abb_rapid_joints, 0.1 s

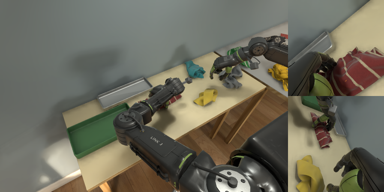R joints 43 68 -39 116 82 -63 -11, 450 -256 920, 7 0 -100, 66 75 5, 17, tips 15 24 124, 15 69 125, 7 43 74, -10 40 66, -21 39 59. L joints 73 17 -92 87 37 -74 82, 550 13 803, -1 1 -100, -100 -4 1, 84, tips 15 2 124, 21 -97 125, 4 -96 125, -12 -97 122, -28 -97 106. Torso joints 379. Base. Camera 53 390 1515, 59 -32 -74, -50 -87 -2
T_ROB_R: MoveAbsJ [43.0,67.8,-38.5,116.0,81.7,-63.1,-10.7], vmax, fine, tool0;
T_ROB_R: g_MoveTo 17.0;
T_ROB_R: Set_thumb [15.0,24.1,124.5];
T_ROB_R: Set_index [14.9,69.2,125.2];
T_ROB_R: Set_middle [6.5,43.1,74.1];
T_ROB_R: Set_ring [-9.8,40.3,66.2];
T_ROB_R: Set_little [-21.3,38.6,59.4];
T_ROB_L: MoveAbsJ [73.1,17.0,-92.4,87.4,37.4,-74.4,81.6], vmax, fine, tool0;
T_ROB_L: g_MoveTo 83.6;
T_ROB_L: Set_thumb [14.8,2.2,124.5];
T_ROB_L: Set_index [20.5,-96.5,124.9];
T_ROB_L: Set_middle [3.9,-96.4,125.2];
T_ROB_L: Set_ring [-12.4,-96.6,121.7];
T_ROB_L: Set_little [-27.7,-97.4,105.9];
Set_torso [378.7];
Set_base [0.0,0.0,0.0];

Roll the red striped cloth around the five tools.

T_ROB_R: MoveAbsJ [43.1,67.8,-38.4,116.0,81.9,-63.2,-10.6], vmax, fine, tool0;
T_ROB_R: g_MoveTo 17.1;
T_ROB_R: Set_thumb [15.2,25.1,124.2];
T_ROB_R: Set_index [15.5,69.2,125.2];
T_ROB_R: Set_middle [6.4,43.1,74.1];
T_ROB_R: Set_ring [-9.9,39.7,66.0];
T_ROB_R: Set_little [-20.6,38.8,58.9];
T_ROB_L: MoveAbsJ [73.6,16.8,-93.7,87.0,37.6,-73.6,82.4], vmax, fine, tool0;
T_ROB_L: g_MoveTo 84.1;
T_ROB_L: Set_thumb [15.0,2.5,124.4];
T_ROB_L: Set_index [20.6,-96.6,124.9];
T_ROB_L: Set_middle [3.9,-96.7,125.2];
T_ROB_L: Set_ring [-12.4,-96.3,121.7];
T_ROB_L: Set_little [-27.5,-97.6,105.9];
Set_torso [377.4];
Set_base [0.0,0.1,0.0];
